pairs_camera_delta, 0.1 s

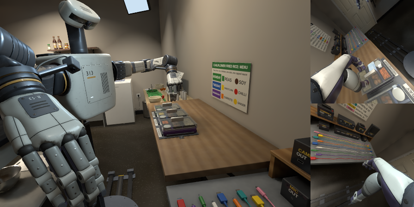R -129 115 254, 8 96 27, 83 9 -55, 96, tips 15 -12 123, 21 106 124, 4 106 125, -13 107 122, -28 104 102. L 94 -31 898, 7 97 25, -9 -24 97, 34, tips 15 -22 124, 24 -71 125, 7 -71 125, -10 -41 63, -22 -40 58. Base. Camera 400, -7 -96 -27

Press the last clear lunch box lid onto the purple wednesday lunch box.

R: position x=+0 y=+0 z=+0 rotation rx=-0.1 ry=+0.0 rz=+0.0 | L: position x=-14 y=-23 z=+19 rotation rx=+0.1 ry=+0.0 rz=+0.4 grip=+1 thumb thumb_x=+0 thumb_y=+0 thumb_z=+0 middle middle_x=+0 middle_y=+0 middle_z=+0 ring ring_x=+0 ring_y=+0 ring_z=+1 little little_x=+0 little_y=+0 little_z=+1 | base forward=+0 left=+0 turn_left=+0.0
